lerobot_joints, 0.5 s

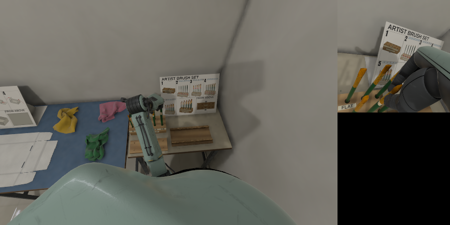R joints -62 14 116 -29 -99 43, 409 431 1009, 4 10 -99, 99 13 5, 0, tips 20 43 149, 22 68 150, 8 54 79, -14 50 70. Torso joints 707. Base. Head 40 54. Camera 86 46 1677, 45 37 -81, 64 -77 0
{"j1.pos": -61.8, "j2.pos": 14.5, "j3.pos": 115.8, "j4.pos": -29.0, "j5.pos": -99.1, "j6.pos": 43.1, "grip.pos": 0, "thumb_x.pos": 20.0, "thumb_y.pos": 42.7, "thumb_z.pos": 148.7, "index_x.pos": 21.6, "index_y.pos": 67.6, "index_z.pos": 150.5, "middle_x.pos": 8.0, "middle_y.pos": 53.5, "middle_z.pos": 79.2, "ring_x.pos": -14.0, "ring_y.pos": 50.2, "ring_z.pos": 70.5, "t1.pos": 707.1, "forward.pos": 0.0, "left.pos": 0.0, "turn_left.pos": 0.0, "pan.pos": 39.6, "tilt.pos": 54.5}

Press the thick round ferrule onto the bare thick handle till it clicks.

{"j1.pos": -61.8, "j2.pos": 15.4, "j3.pos": 116.4, "j4.pos": -29.1, "j5.pos": -100.7, "j6.pos": 42.2, "grip.pos": 0, "thumb_x.pos": 20.6, "thumb_y.pos": 47.5, "thumb_z.pos": 147.1, "index_x.pos": 22.9, "index_y.pos": 61.7, "index_z.pos": 149.1, "middle_x.pos": 8.0, "middle_y.pos": 53.6, "middle_z.pos": 79.1, "ring_x.pos": -14.1, "ring_y.pos": 50.3, "ring_z.pos": 70.4, "t1.pos": 707.2, "forward.pos": 0.1, "left.pos": -0.1, "turn_left.pos": 0.0, "pan.pos": 39.5, "tilt.pos": 54.5}
